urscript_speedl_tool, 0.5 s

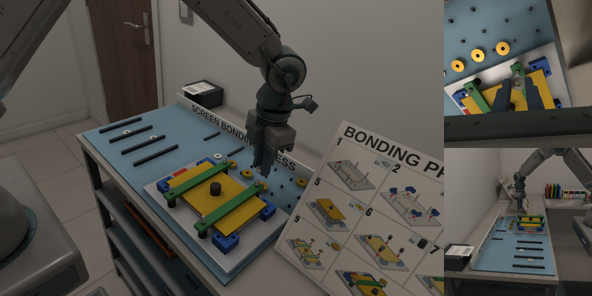R 118 379 476, -1 100 0, 44 0 -90, 21. Base. Camera 1323, 4 58 82, 100 -7 0

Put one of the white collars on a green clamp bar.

speedl(in_tool([-0.002, -0.003, 0.050, 0.00, 0.02, 0.00]), a=5)
rq_move(255)
set_base([0.000, 0.000, 0.000])
